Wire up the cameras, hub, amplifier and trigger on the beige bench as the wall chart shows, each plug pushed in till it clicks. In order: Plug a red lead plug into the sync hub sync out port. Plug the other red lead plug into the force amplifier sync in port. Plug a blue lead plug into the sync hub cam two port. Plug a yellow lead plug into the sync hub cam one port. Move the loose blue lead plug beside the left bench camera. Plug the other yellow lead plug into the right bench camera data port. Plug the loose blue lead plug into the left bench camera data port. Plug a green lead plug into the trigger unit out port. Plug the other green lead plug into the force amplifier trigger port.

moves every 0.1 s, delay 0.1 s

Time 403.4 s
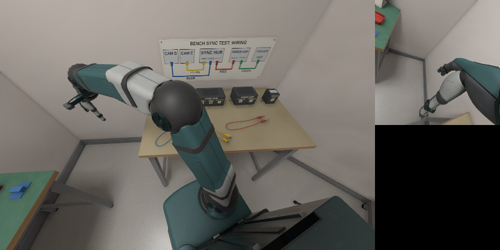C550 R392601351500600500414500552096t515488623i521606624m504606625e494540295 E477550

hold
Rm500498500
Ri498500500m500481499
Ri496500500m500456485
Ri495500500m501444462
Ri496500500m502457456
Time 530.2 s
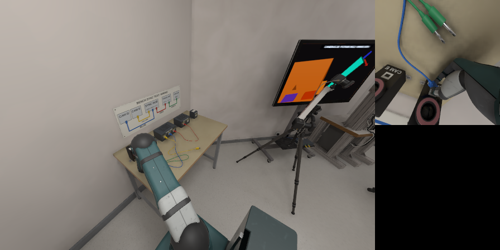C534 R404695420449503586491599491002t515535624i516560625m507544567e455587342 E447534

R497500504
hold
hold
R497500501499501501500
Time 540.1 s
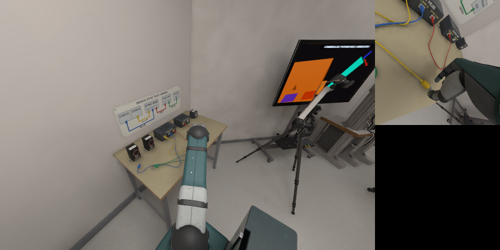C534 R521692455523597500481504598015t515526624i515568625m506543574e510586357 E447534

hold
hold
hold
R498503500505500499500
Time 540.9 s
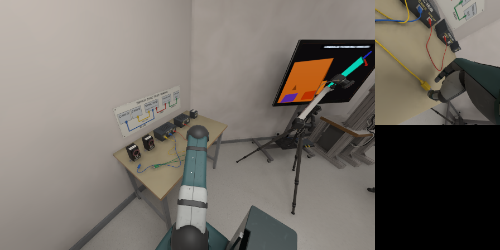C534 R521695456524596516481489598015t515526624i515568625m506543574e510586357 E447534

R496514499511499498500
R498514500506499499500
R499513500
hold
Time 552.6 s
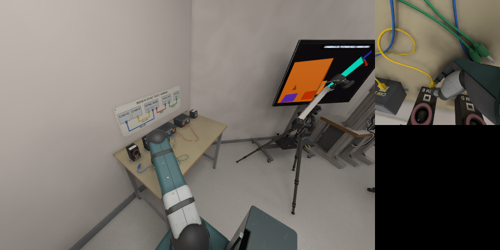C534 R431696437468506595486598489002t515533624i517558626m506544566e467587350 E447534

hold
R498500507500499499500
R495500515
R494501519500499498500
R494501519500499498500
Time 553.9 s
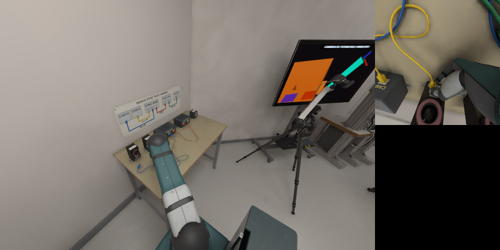C534 R425696449466508594490599488002t515533624i517558626m506544568e466595352 E447534

R495500501501498499500t500505499i500495499
R495500501
R496500502m500500499
R497500502
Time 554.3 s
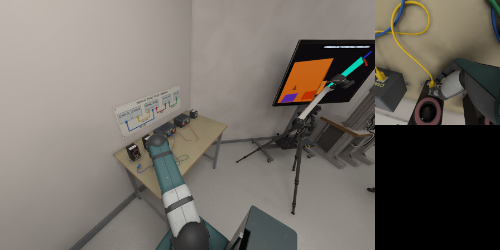C534 R423696450464507593491599489002t515533624i516558626m506544567e466595352 E447534

R497500502
R497499500
R497499498
R497499498501499500500t500506498i501494498
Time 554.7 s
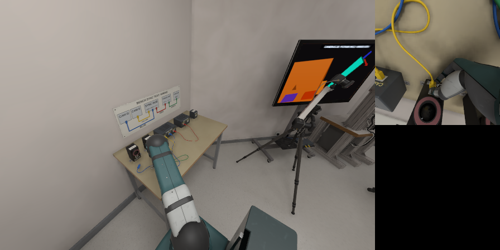C534 R422696450464507593491599489002t515533624i516558626m506544567e465596352 E447534

Rt500507498i501493497m500501499
Rt500508498i501492497m500501498
Rt500509497i502491497m500501497
R498500501t500514496i502487496
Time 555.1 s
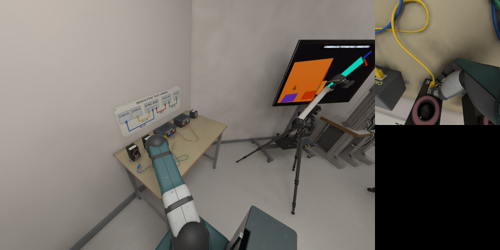C534 R421696450464506593491599490002t515534624i516557625m507545565e465596352 E447534

R496499502t502524491i504477490m500500499
R494498503t503532485i506468483
R493497504i506468482
R494497504500499500500t503532485i506467482m500500499
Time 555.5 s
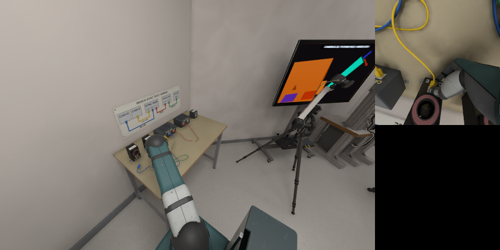C534 R420696450463506593491599490000t515535624i517557626m507545564e465596352 E447534

R494496504
R493496505
R493497504
R492497503
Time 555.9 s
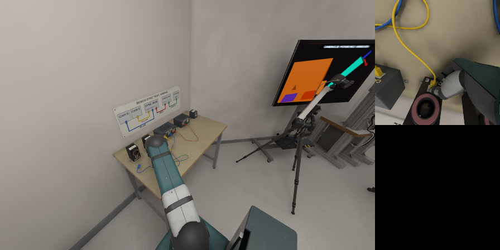C534 R419696451463507593491599489000t515536624i516557625m507545563e464596352 E447534

R492496504
R492495505
R493494506
R494494507
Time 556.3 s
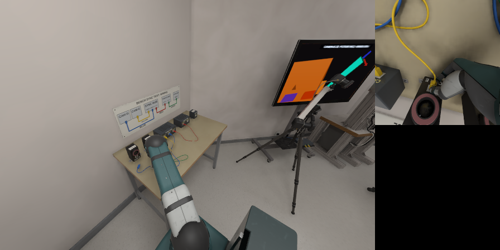C534 R419696450463508593491599488000t516536624i516557626m507545563e464596352 E447534

R494496508
R494497508
R493499507
R494499503
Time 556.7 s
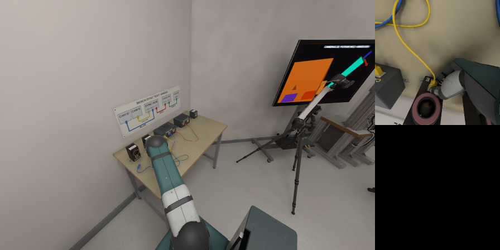C534 R419696451463507593492599489000t515536624i516557626m507545563e464597352 E447534

R495498503
R495496503
R495496503
hold
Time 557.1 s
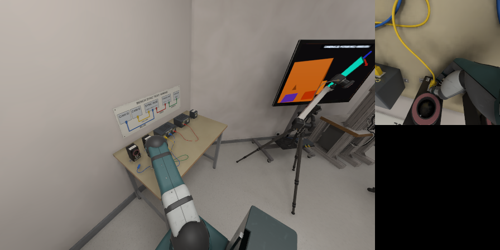C534 R419696451463507593491599489000t516536624i516557626m507545563e464597352 E447534

hold
R498498502
R499500500
R500500499
R501500499500500500500
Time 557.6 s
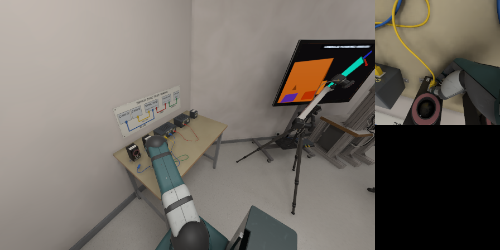C534 R419696451463507593491599489000t515536624i516557626m507545563e464597352 E447534

R501500499
R501500499
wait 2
Rt502517494i503482493
Rt501500500i500499500
Rt500498500i500502500
Rt500496500i500504500
Rt500494499i499507499m500500502
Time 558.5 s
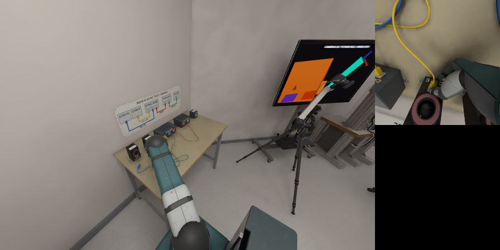C534 R420696451463507593491599489002t515534624i516558626m507545563e465597352 E447534

Rt500493500i499507499m500500504
Rt500493501i499504500m500499504
Rm500499507
Rt501492502m500500505
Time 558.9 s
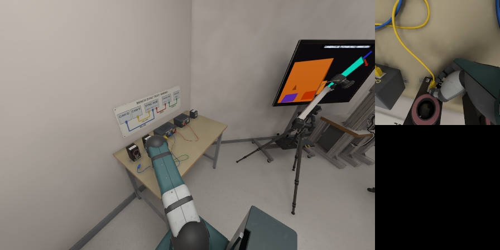C534 R420696451463507593492599489007t515532623i515564625m507544566e465597352 E447534

Rt500492502
Rt500491502i500501500m500500502
Rm499500502
Rt501490502
Rt501489502m500500502
Rm500500502
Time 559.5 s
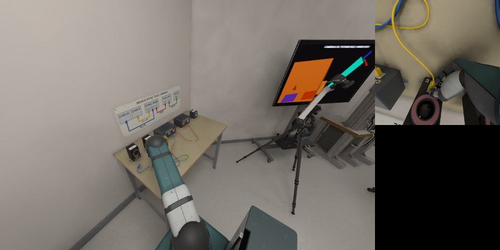C534 R420696451463507593492599489008t515531624i515564625m506544573e465597352 E447534

R502498496t501485501i500505500
R506496487t501483501i500506500
R511493479500501501500t500484501i500507500
R515490474499503503500t499496500i500503500
R518480476496508507500t499507500i500499500
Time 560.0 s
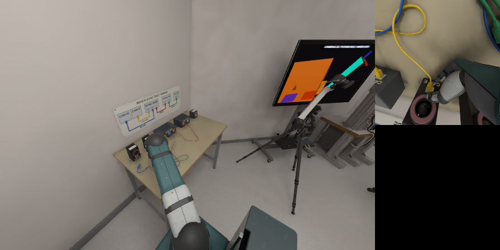C534 R422695446463507593491599489024t516517625i515569625m506544574e465592351 E447534

R523466481492514512500t499510500
R527455484490519517500
R530448485489523520500
R532445486488525521500
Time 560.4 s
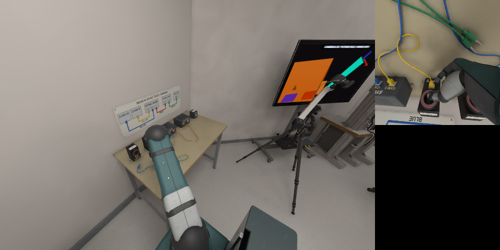C534 R432682437479511597473595483017t515524625i516569625m506544574e470576344 E447534

R534443487488526521500
R534443487489526522500
R535444487489528522500
R537447487488530523500
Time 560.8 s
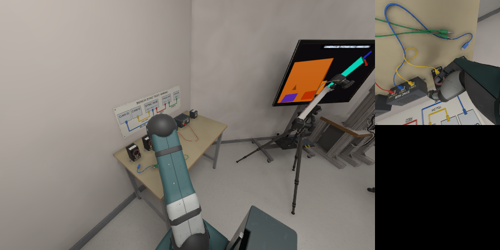C534 R446660432509525596440579485016t515525625i516568625m506544574e480557331 E447534

R541451487488533525500
R543458486489535526500
R544467486489536527500
R545477486490537527500
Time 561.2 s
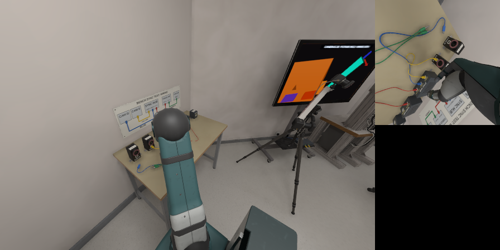C534 R461642426533545583417555503016t515525625i516568625m506544574e490545316 E447534

R546487487491538527500
R546498487492539527500
R547509487492539527500
R547519487494540526500
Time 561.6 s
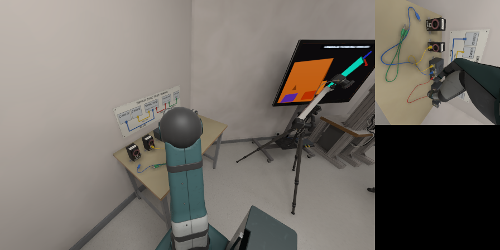C534 R481635418547574548416521550016t515525625i516568625m506544574e496541308 E447534

R548527486495540526500
R549533485496541526500
R549536485498542526500
R547536485499541525500
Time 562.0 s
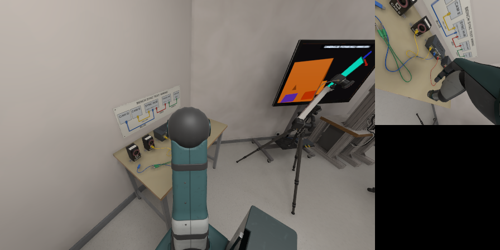C534 R500646411533593517453501588016t515525625i516568625m506544574e501541309 E447534

R542532486500536522500
R535526488500529517500
R526519491501521512500
R517511494501513507500
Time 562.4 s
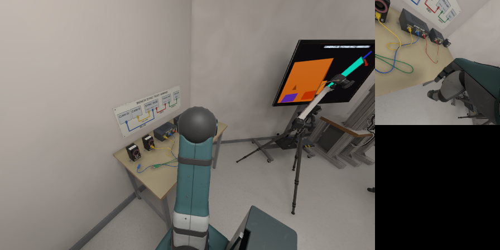C534 R515660405507600505505495600016t515525625i516568625m506544574e506544315 E447534

hold
hold
R502500500500500500500
hold
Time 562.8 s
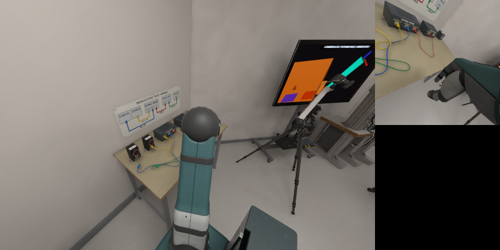C534 R519663404501600505517495598016t515525625i516568625m506544574e508545316 E447534

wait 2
R499500500
B500500503
B500500510
B500500519
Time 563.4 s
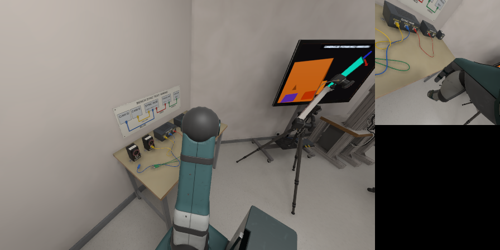C534 R519663404501600505517495598016t515525625i516568625m506544574e508545316 E447534

B500500528
B500500536
R499500500 B500500543
B500500550
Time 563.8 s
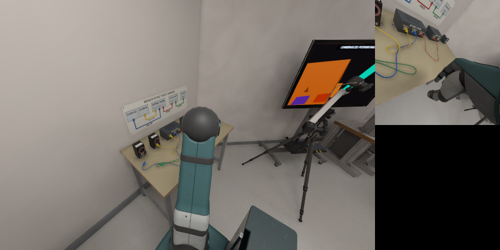C534 R519663404501600505517495598016t515525625i516568625m506544574e507545316 E447534

B500500556
B500500562
B500500567
B500500572
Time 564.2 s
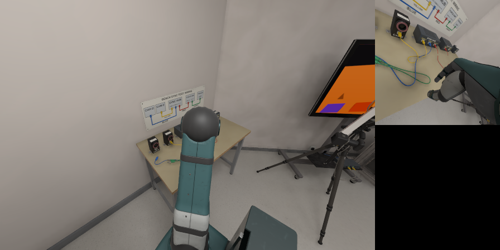C534 R519663404501600505517495598016t515525625i516568625m506544574e508545316 E447534

R499500500 B500500577
B500500580
B500500583
B500500585
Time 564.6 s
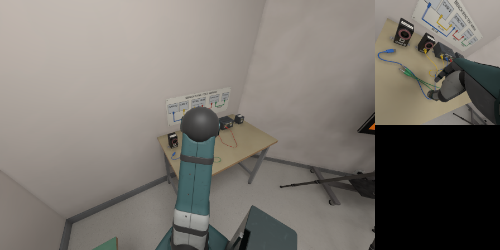C534 R518663404501600505517495598016t515525625i516568625m506544574e508545316 E447534

B500500587
B500500587
B500500588
B500500586
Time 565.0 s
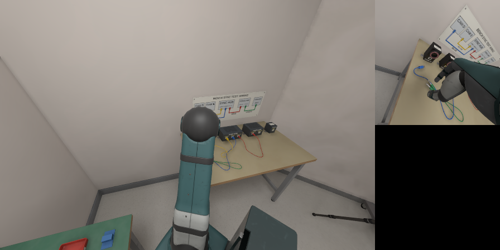C534 R518663404501600505517495598016t515525625i516568625m506544574e508545316 E447534

B500500585
B500500581
B500500578
B500500575
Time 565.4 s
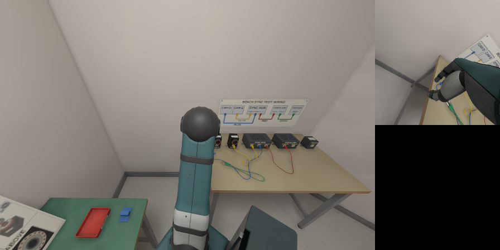C534 R519663404501600505517495598016t515525625i516568625m506544574e508545316 E447534

B500500570
B500500564
B500500558
R500499500 B500500552
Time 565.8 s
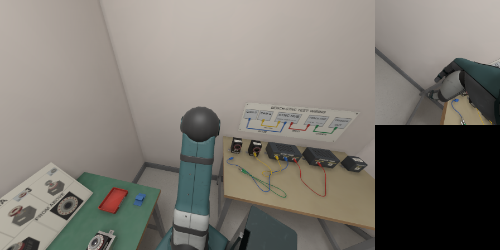C534 R519663404501600505517495598016t515525625i516568625m506544574e508545316 E447534

B500500546
R500500500 B500500538
B500500530
B500500522
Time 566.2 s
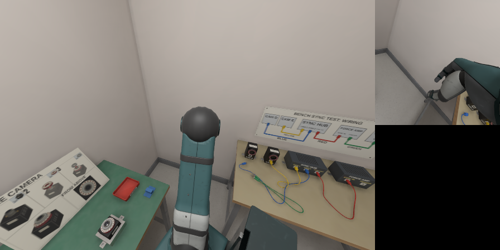C534 R519663404501600505517495598016t515525625i516568625m506544574e507544316 E447534

R501500500 B500500515
hold
B497500503
B492500503
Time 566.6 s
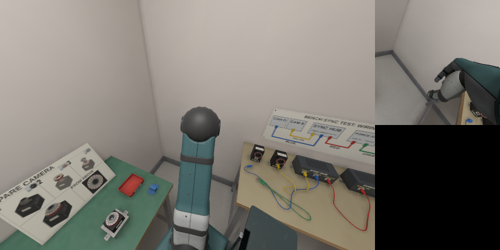C534 R519663404501600505517495598016t515525625i516568625m506544574e508545316 E447534

B486500506
B479500510
B472500514
B466499517
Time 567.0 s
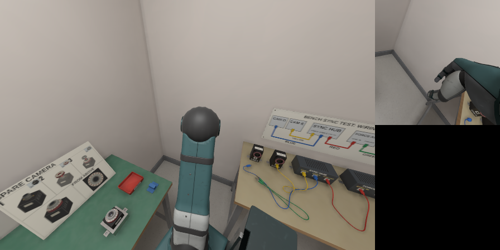C534 R519663404501600505517495598016t515525625i516568625m506544574e509545315 E447534

B461499520
B456499521
B451499522
B445499526
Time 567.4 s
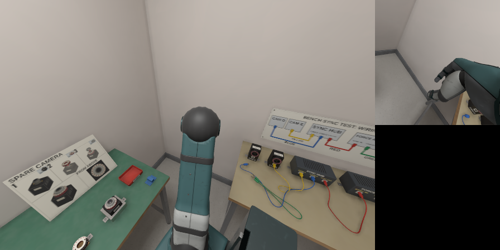C534 R519663404501600505517495598016t515525625i516568625m506544574e510545314 E447534

B441498529
B437498531
R499500500 B433498531
B430498532
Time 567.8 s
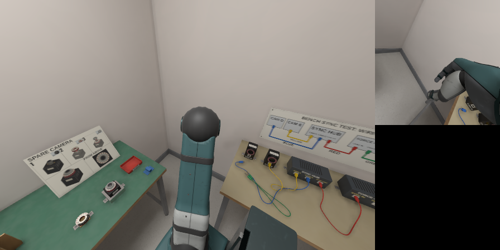C534 R519663404501600505517495598016t515525625i516568625m506544574e508545316 E447534

B428498535
B426497536
B424497537
B423497536
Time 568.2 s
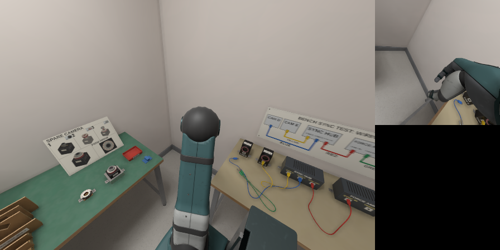C534 R519663404501600505517495598016t515525625i516568625m506544574e508545316 E447534

B423497536
B424497537
B425497535
B426498534
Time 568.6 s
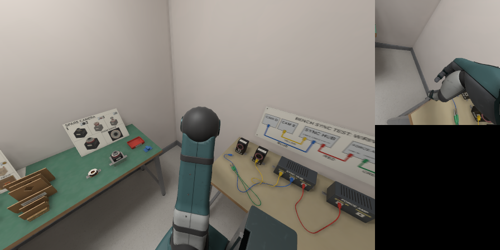C534 R519663404501600505517495598016t515525625i516568625m506544574e508545316 E447534

B427498534
B430498535
B433498534
B437498531
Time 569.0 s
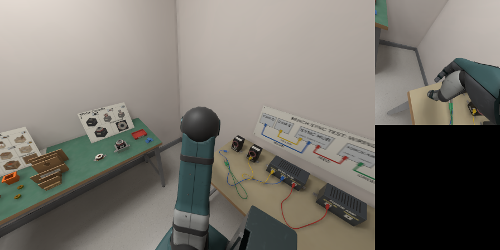C534 R519663404501600505517495598016t515525625i516568625m506544574e510545314 E447534

B440498528
B445498526
B449498524
B454499521
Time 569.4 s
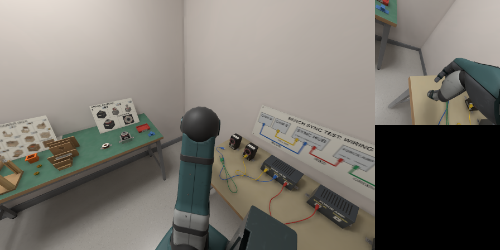C534 R519663404501600505517495598016t515525625i516568625m506544574e508545316 E447534

R500500500 B460499518
R501500500 B466499516
B471499514
B477499509
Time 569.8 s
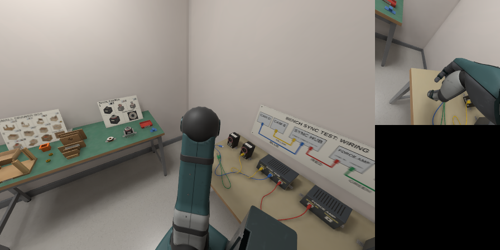C534 R519663404501600505517495598016t515525625i516568625m506544574e508544316 E447534

B484499507
B491500504
hold
B500500497
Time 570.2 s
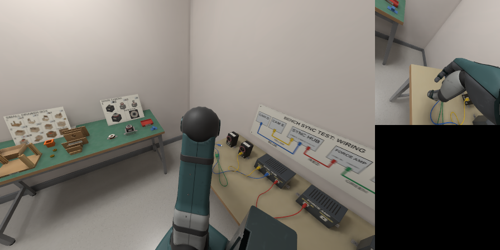C534 R519663404501600505517495598016t515525625i516568625m506544574e508545316 E447534

B500500489
B500500479
R501500500 B500500470
B500500462
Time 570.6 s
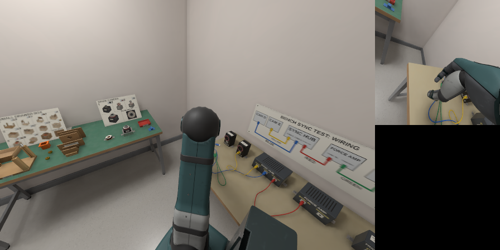C534 R519663404501600505517495598016t515525625i516568625m506544574e509545316 E447534

B500500454
R501500500 B500500446
R501500500500500500500 B500500439
B500500433
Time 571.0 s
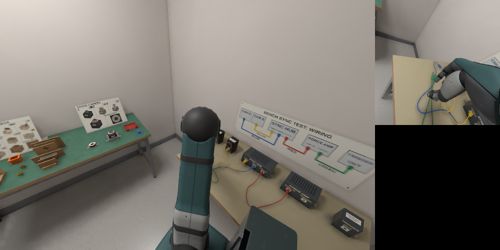C534 R519663404501600505517495598016t515525625i516568625m506544574e508545316 E447534

B500500428
B500500423
B500500420
R501500500 B500500417
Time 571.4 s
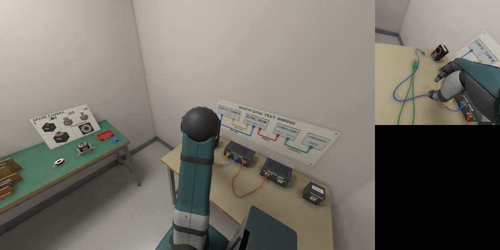C534 R519663404501600505517495598016t515525625i516568625m506544574e508545316 E447534

B500500415
B500500414
B499499414
B499499414
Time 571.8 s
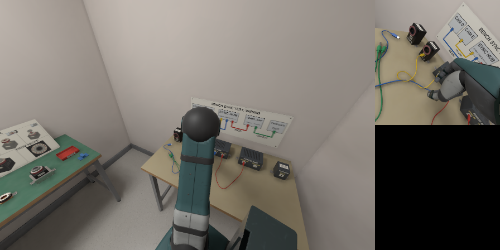C534 R519663404501600505517495598016t515525625i516568625m506544574e508545316 E447534

B500499416
B500499418
B500499423
B499499427
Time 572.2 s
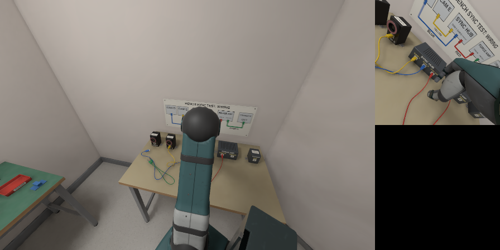C534 R519663404501600505517495598016t515525625i516568625m506544574e509545316 E447534

B500499431
B500499437
B500499444
R499499500 B499499451
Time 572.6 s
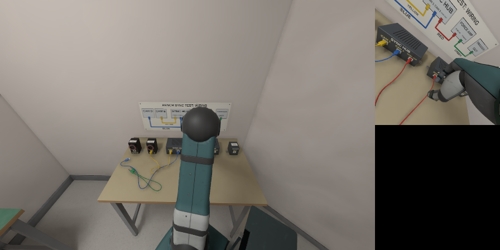C534 R519663404501600505517495598016t515525625i516568625m506544574e508545316 E447534

B499499458
B499499467
B500499475
B500499484
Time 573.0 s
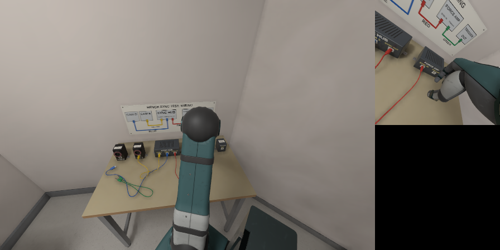C534 R519663404501600505517495598016t515525625i516568625m506544574e508545316 E447534

R499500500 B500499492
hold
hold
hold
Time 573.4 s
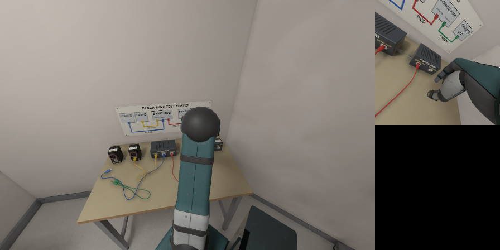C534 R519663404501600505517495598016t515525625i516568625m506544574e508545316 E447534

B500500500 E505502
E525513
E553527
E575538
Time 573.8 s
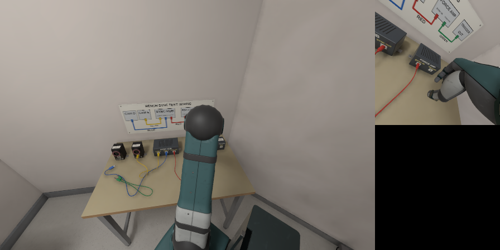C535 R523663403501600505519495598016t515525625i516568625m506544574e510544316 E448535

E578539
E558529
hold
hold
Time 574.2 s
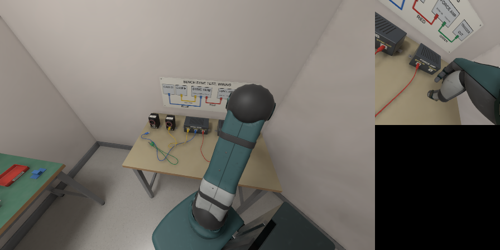C544 R576659390502600505548495587016t515525625i516568625m506544574e537541310 E466544

hold
hold
hold
hold
R492495503500498500500
